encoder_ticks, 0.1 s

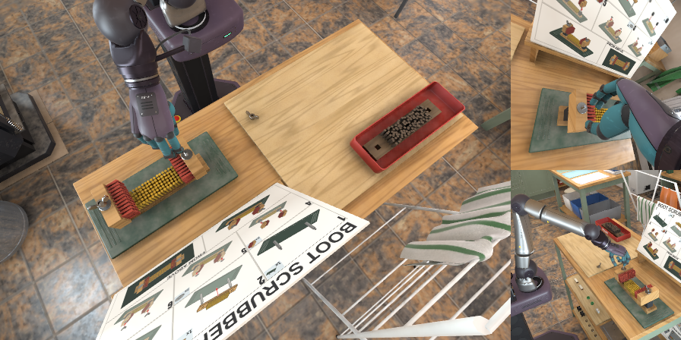R joints -3 13 -42 103 29 32 -31, 490 -249 164, 2 -1 -100, 90 -43 2, 30, tips 15 24 125, 24 69 125, 7 69 126, -10 40 66, -21 39 59. Torso joints 606. Base. Camera 783 -242 660, -26 19 -95, 57 82 1
2014,2192,1566,3225,2382,2413,1700,30,15,24,125,24,69,125,7,69,126,-10,40,66,-21,39,59,606,0,0,2048

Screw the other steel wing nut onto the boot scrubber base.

1754,2149,1433,3303,2096,2351,2113,30,15,25,125,24,68,125,7,69,126,-10,40,65,-21,40,59,606,0,0,2048
